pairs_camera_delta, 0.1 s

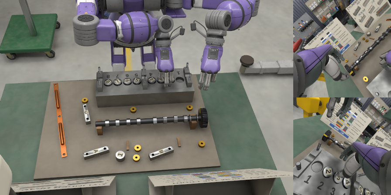R 83 -78 1219, -1 65 76, 9 76 -65, 43, tips 15 18 124, 24 76 125, 6 76 125, -10 41 65. L 210 -63 1092, -1 65 76, 17 -74 65, 46, tips 15 -16 124, 24 -77 125, 6 -77 125, -10 -40 66. Base. Camera 1001, 1 -65 -76

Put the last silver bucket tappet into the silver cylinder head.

R: position x=-27 y=+37 z=-28 grip=-1 thumb thumb_x=+0 thumb_y=+1 thumb_z=+0 index index_x=+0 index_y=+0 index_z=+0 middle middle_x=+0 middle_y=+0 middle_z=+0 ring ring_x=+0 ring_y=+0 ring_z=+0 | L: position x=+0 y=+0 z=+0 thumb thumb_x=+0 thumb_y=+0 thumb_z=+0 index index_x=+0 index_y=+0 index_z=+0 ring ring_x=+0 ring_y=+0 ring_z=+0 | base forward=+0 left=+0 turn_left=+0.0
